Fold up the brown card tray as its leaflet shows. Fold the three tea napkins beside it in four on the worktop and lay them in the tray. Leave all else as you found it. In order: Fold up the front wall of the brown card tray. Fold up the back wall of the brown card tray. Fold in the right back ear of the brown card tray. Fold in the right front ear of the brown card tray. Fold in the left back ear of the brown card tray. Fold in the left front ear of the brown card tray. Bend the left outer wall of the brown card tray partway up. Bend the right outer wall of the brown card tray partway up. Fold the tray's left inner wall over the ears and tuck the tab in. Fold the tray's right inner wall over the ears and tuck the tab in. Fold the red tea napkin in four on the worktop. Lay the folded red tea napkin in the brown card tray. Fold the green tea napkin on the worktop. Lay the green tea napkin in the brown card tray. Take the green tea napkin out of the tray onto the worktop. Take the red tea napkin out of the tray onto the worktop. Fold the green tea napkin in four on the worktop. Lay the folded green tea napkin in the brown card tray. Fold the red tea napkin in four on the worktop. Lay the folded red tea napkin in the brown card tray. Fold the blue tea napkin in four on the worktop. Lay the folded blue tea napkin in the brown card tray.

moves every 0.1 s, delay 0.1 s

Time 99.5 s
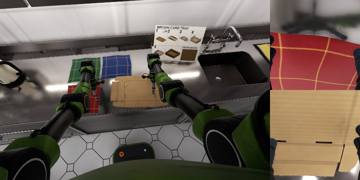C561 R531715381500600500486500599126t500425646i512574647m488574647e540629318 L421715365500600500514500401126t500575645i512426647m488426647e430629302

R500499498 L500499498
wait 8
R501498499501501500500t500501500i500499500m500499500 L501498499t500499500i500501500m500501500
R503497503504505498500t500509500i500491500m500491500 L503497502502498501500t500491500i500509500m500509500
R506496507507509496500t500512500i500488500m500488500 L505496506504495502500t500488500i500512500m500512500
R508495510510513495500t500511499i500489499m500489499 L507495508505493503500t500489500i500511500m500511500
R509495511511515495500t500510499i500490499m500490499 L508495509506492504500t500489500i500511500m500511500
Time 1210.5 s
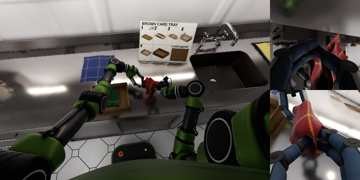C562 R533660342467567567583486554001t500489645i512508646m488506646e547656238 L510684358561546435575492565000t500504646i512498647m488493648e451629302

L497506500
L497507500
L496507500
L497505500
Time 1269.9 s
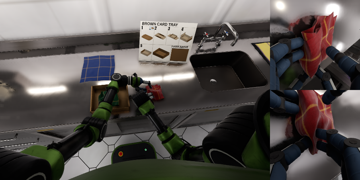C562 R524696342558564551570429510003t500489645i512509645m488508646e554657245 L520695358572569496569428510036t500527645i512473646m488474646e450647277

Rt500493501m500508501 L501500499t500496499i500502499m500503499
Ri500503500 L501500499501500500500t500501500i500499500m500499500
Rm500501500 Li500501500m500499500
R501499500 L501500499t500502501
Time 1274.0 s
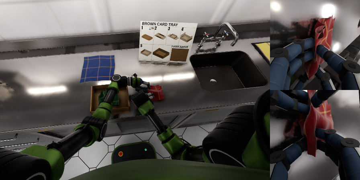C562 R525696342559562552568427509000t500489647i512507648m488506648e554657245 L521696358575566497566425510000t500510647i512492648m488493648e450647277

R499479499 L499479498500500502500
R498477498499500501500 L498477498
R497476498 L497476498
R497476498 L497476498500500501500
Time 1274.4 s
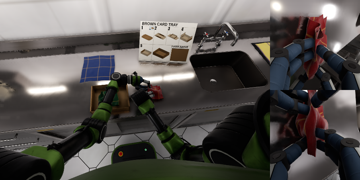C562 R525690342559562552568428510000t500489647i512507648m488506648e554657246 L521690358574567497567426510000t500509647i512492648m488492648e450648275

R497476498 L496476498500500502500
R496476498 L495475498
R494476498500501501500 L494476498499501502500
R493477497 L493476497
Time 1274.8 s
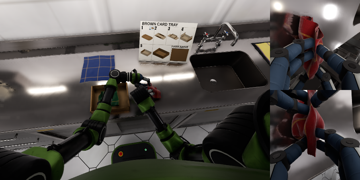C562 R524683342558563551569428510000t500489647i512507648m488506648e553657247 L520683358573568497568428510000t500509647i512492648m488492648e449649273

R492478497 L493478497499500502500
R491479497500500501500 L492479497500500502500
R490480497 L490480496500500502500
R487481496500500502500 L487480496500500502500
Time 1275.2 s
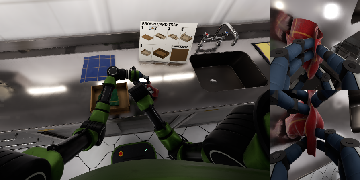C562 R521676341558564551570429510000t500489647i512507648m488506648e551657250 L518676357572570496570429510000t500509647i512492648m488492648e448649273

R482481496500500502500 L482481496500500502500
R477482495499500503500 L477481495500500502500
R471482494 L471482494499500503500
R467482493499500503500 L467483493
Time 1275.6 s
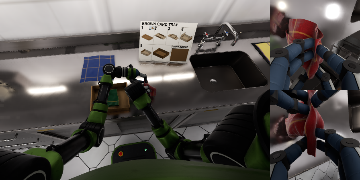C562 R517671341557565551571430510000t500489647i512507648m488506648e548657253 L513671356570571496571430510000t500509647i512492648m488492648e447650271

R463485493 L463485493499500503500
R461487492500500502500 L461487492
R460491492500500502500 L460490492
R461494492 L461494492
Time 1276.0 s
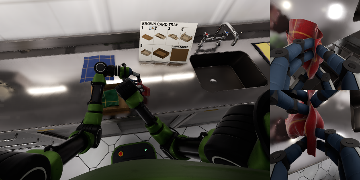C562 R504666339555567550573432511000t500489647i512507648m488506648e543657258 L501666354568573496573433511000t500509647i512492648m488492648e444651270

R461498493 L461498492
R461502493500500500500 L461502492500501500500
R461505492500500499500 L460505493500501499500
R461507492500500498500 L461507493
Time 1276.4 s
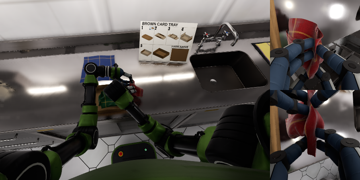C562 R492666337554567550573433510000t500489647i512507648m488506648e536656262 L488665352568573496573433511000t500509647i512492648m488492648e441652268

R462508493500500498500 L462508493500500498500
R464509493500500498500 L465509493501500498500
R468510494501500498500 L468510494501500498500
R471511494501500498500 L472511494501500498500
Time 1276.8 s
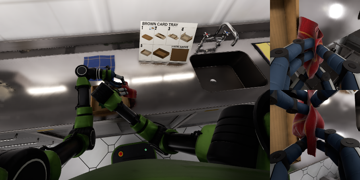C560 R483666338556566551571431511000t500489647i512507648m488506648e532651268 L479665353570572497571431511000t500509647i512492648m488492648e441649268

R475513495501500498500 L475513495500500497500
R477514496500500498500 L477514495500500497500
R480515496500500497500 L479516496500500497500
R481515496 L481516496
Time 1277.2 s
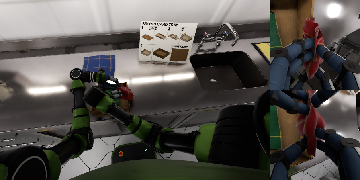C560 R474670336558564551569429511000t500489647i512507648m488506648e527649270 L471669352572569497569429511000t500509647i512492648m488492648e438649267

R483515496501500498500 L483516496500500498500
R484515496 L484514496
R485513497 L485513497
R486512497500499500500 L486512497
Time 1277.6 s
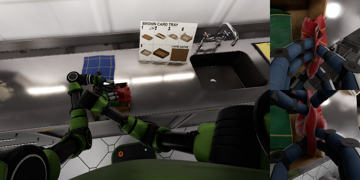C560 R469674335559562552568427510000t500489647i512507648m488506648e523648270 L465674351574568497568427511000t500509647i512492648m488492648e437649267

R487511497 L487511497
R488511497 L488510497
R489510497 L489509497
R490509497500500501500 L490509497
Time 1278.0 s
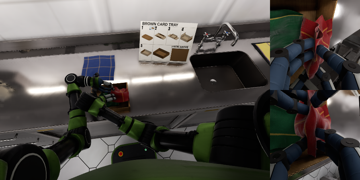C560 R464678335559562552567427510000t500489647i512507648m488506648e520647271 L460678350574568497567427511000t500509647i512492648m488492648e435649268

R491508498 L490508498
R491508498 L491508498501500501500
R492507498500500501500 L492507498
R492507498 L492507498500500501500
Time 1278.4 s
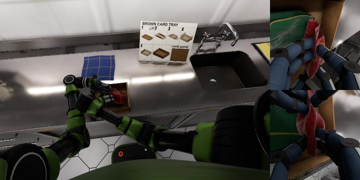C560 R461681334559562552568427510000t500489647i512507648m488506648e518646271 L457681350573568497568427511000t500509647i512492648m488492648e434649268

R493507498 L493507498500500501500
R493506498500500502500 L493506498
L496504498500500501500
R498502498
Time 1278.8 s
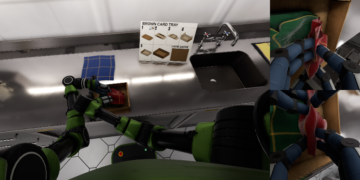C560 R458683334558563552568428510000t500489647i512507648m488506648e517645271 L455683349573568497568428511000t500509647i512492648m488492648e433648268

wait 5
R502499500
L502500499
hold
hold
hold
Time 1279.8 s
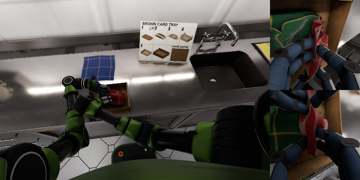C560 R458684334558563552569428511000t500489647i512507648m488506648e517645271 L454684349573569497569428511000t500509647i512492648m488492648e433648269

hold
R503493499 L502492500500500501500
R504487499499500501500 L503486500500500502500
R505481500499500502500 L505480500500500503500
R506479500499500503500 L506478500499500503500
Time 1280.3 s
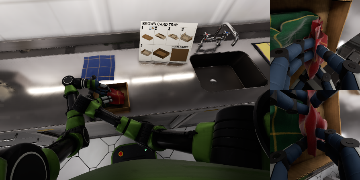C560 R458682334558563552569429511000t500489647i512507648m488506648e517645271 L455682349572569497569428511000t500509647i512492648m488492648e433649268

R507477501500500503500 L507477500499500504500
R508477501500500503500 L508477501499500504500
R509477501500500503500 L509476501500500504500
R510477501499500504500 L510476501500500504500
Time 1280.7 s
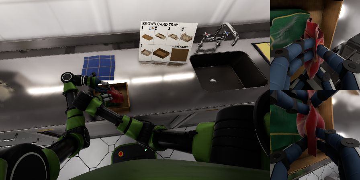C560 R460676334555566551571431511000t500489647i512507648m488506648e518646271 L456676350569572497572431511000t500509647i512492648m488492648e434649268

R511477501499500504500 L512476501499500504500
R513477501499500504500 L513476502499500504500
R515477502500500505500 L516476502499500505500
R518476503500500505500 L518475503500500505500
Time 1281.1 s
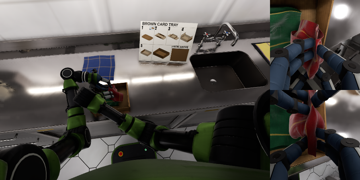C560 R463669335552568551574434512000t500489647i512507648m488506648e520646272 L459669350566575496575435512000t500509647i512492648m488492648e435649269

R521475503500500506500 L521475503500500506500
R525474504500500506500 L525474504500500506500
R529474504500500507500 L528473504500499507500
R532475505499499507500 L532473505500499507500
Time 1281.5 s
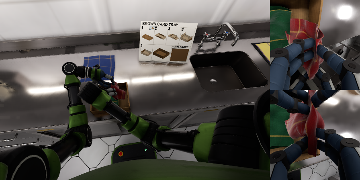C560 R468662336548572551578439512000t500489647i512507648m488506648e524648272 L465661352561579496579440512000t500509647i512492648m488492648e437648270

R535476506500499507500 L535475506500499507500
R537479506500500507500 L537478506500500507500
R538484507500500507500 L538484507499500507500
R539489507499500506500 L539489507499500506500
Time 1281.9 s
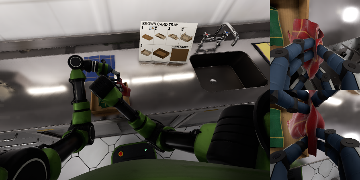C560 R478654338542575551583445514000t500489647i512507648m488506648e529650271 L474654354555583496583446513000t500509647i512492648m488492648e440647274

R538494507499500506500 L539494508499499506500
R538498508499500506500 L539498508500499506500
R539501508499500506500 L539500508500500506500
R539502509500500505500 L539502509500500506500
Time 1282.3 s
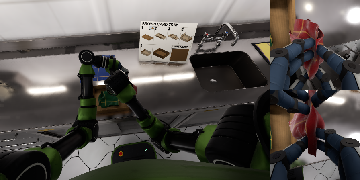C562 R487655338537579549586452513000t500489647i512507648m488506648e533654266 L484654354549587494587452513000t500509647i512491648m488492648e441649275

R539503509500501505500 L539503509500500505500
R538504510500501505500 L538504509499500505500
R537505509499500505500 L537504509500500505500
R536505509499500504500 L536505509499500504500
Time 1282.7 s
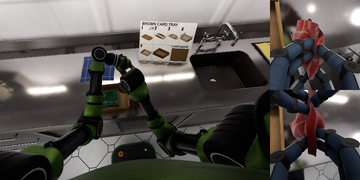C562 R499656341532581549589457513000t500489647i512507648m488506648e540656263 L496655357543590494590458513000t500509647i512491648m488492648e446647279

R534505509500500504500 L534505509500500504500
R532505508500500503500 L532505508
R529506507 L529505508500499503500
R527506507500500502500 L527505507
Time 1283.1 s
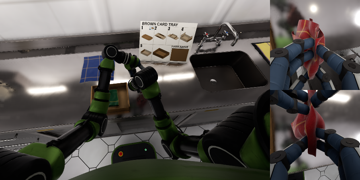C562 R510658344528583548591461513000t500489647i512507648m488506648e545657260 L506657360539592493592462513000t500509647i512491648m488492648e451644282

R525507506 L525507506500500502500
R523508506499500502500 L524508506
R522509506 L522509505500500501500
R520509505 L520509505500500501500
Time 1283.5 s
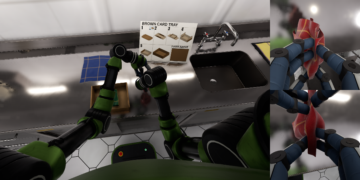C562 R518660346527584548592463514000t500489647i512507648m488506648e547657257 L514659362537593493592464513000t500509647i512491648m488492648e455642285

R519510505499501501500 L519509505499500501500
R518509504 L518509505
R517510505 L517510504499500501500
R516509504 L516509504
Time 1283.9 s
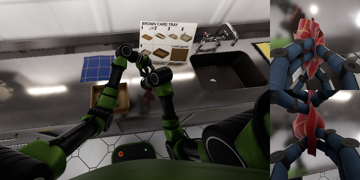C562 R524663348526585547592465514000t500489647i512507648m488506648e548657256 L521663364536593492593465513000t500509647i512491648m488492648e458640287

R511507503 L511506503
R507503501500500500500 L506503501
hold
hold
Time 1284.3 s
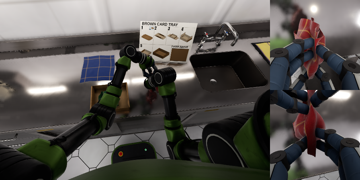C562 R528666350525585546593465514000t500489647i512507648m488506648e549657255 L525665365535593491593466514000t500509647i512491648m488492648e460638288

hold
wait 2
R498499499
L498499498
R497499498
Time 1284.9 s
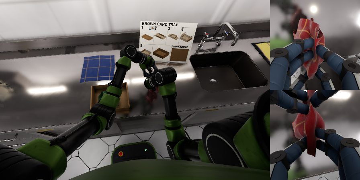C562 R529666350525585546593465514000t500489647i512507648m488506648e549657255 L525665365535593491593466514000t500509647i512491648m488492648e460638288

hold
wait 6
Lt500485494
L499499499t500494496i500505497m500504497
Lt500508498i500492498m500491498
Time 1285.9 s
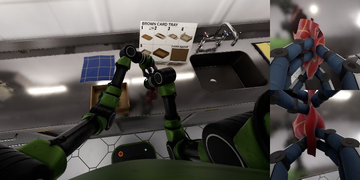C562 R528666349525585546593465514000t500489647i512507648m488506648e549657255 L525665365535593491593466514000t500509647i512491648m488492648e460639288

Lt500516499i500484499m500484499
Lt500518500i500483499m500483500
Lt500511500i500489500m500489500
Lt500504500m500496500
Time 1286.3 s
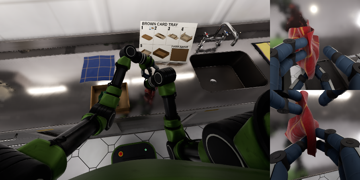C562 R528666349525585546593465514000t500489647i512507648m488506648e549657255 L525665365535593491593466514030t500524645i512477646m488477647e460639288

Li500499500
hold
L499499500
L499498500
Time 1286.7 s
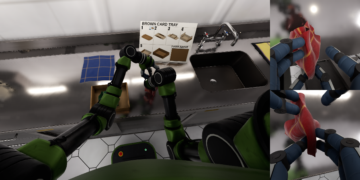C562 R528666349525585546593465514000t500489647i512507648m488506648e549657255 L525665365535593491593466514034t500526645i512475646m488475646e460639288

hold
L498497500
L498497501
L497496502499500500500
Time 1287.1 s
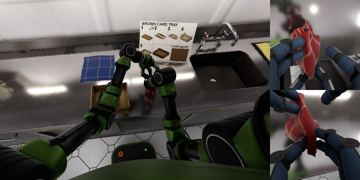C562 R528666349525585546593465514000t500489647i512507648m488506648e549657255 L524665366535593491593466514034t500526645i512475646m488475646e460638289

L497495503496500500500
L496494504493499500500
L495492506491498500500
L493491508490498500500
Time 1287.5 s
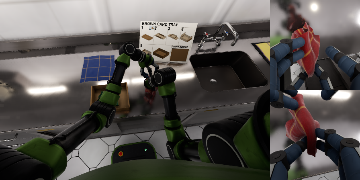C562 R528666350525585546593465514000t500489647i512507648m488506648e549657255 L524663367535593487593467516034t500526645i512475646m488475646e460637291

R500499499500500501500 L491488510490498500500
L490487511490498500500
R500499499501499501500 L489486511490498500500
R500499498501498501500 L488486511489498500500
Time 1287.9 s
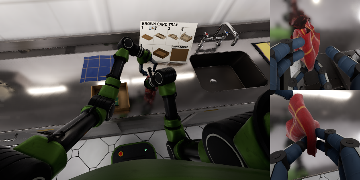C562 R528666349525585546593465514000t500489647i512507648m488506648e549657254 L521660370536591478593469521034t500526645i512475646m488475646e460632296

R500498498 L488487510489498500500
R501498497502497501500 L489488509489498500500
R501497497502497502500 L489491507490498501500
R501497497503496502500 L490493504490498500500
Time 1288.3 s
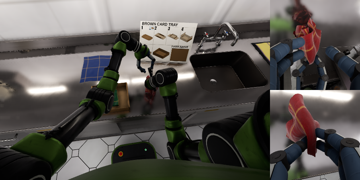C562 R528665349523585548593466516000t500489647i512507648m488506648e549657254 L518656373536588468592472527034t500526645i512475646m488475646e459626303

R501496497503496502500 L490496501490497499500
R501497497503496502500 L491498499489495498500
R502496497503495503500 L490500499489494497500
R502496496503495503500 L491501499489493496500
